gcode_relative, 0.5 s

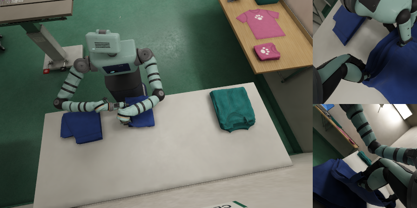R 403 25 116, 0 47 -88, 3 88 47, 1, tips 12 27 104, 18 40 105, 3 41 107. L 526 35 115, 0 50 -86, -7 86 50, 0, tips 14 -38 103, 19 -50 105, 5 -48 104. Base. Camera 828 179 1147, -37 6 -93, 17 99 0

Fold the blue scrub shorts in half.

T1 G91 G1 X0.1 Y-28.3 Z-23.0 A1.6 B0.1 C0.0 S0.0
T2 G91 G1 X1.1 Y-28.0 Z-21.8 A2.3 B-0.1 C0.1 S0.0
